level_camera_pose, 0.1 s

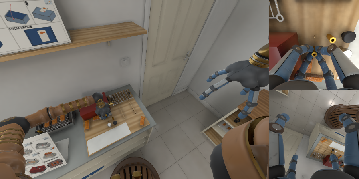R 436 378 299, 0 100 0, -99 0 -12, 195, tips 0 -110 179, 109 0 179, 0 109 179, -109 0 179. L -272 865 433, 0 100 0, 95 0 -31, 13, tips 0 17 179, 16 0 179, 0 -16 179, -17 0 179. Base. Camera 906, 0 75 66, 100 0 0
R609594325500600500401500488195t500500500i500500500m500500500r500500500 L432716358500600500595500469013t500500500i500500500m500500500r500500500 B500500500

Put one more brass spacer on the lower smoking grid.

L432715358500600500595500469000t500488493i482500490m500518490r518500490
